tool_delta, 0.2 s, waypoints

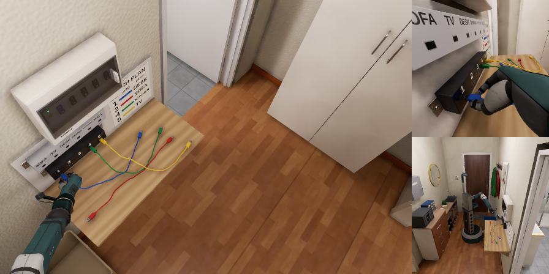R -444 1258 469, -56 65 51, 66 -2 75, 4, tips 16 32 124, 16 58 125, 6 45 62. Base. Camera 1373, 9 87 48, 99 -11 0

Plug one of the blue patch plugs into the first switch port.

R501500502500500500496t501513496i502486495m500500501 B500500500
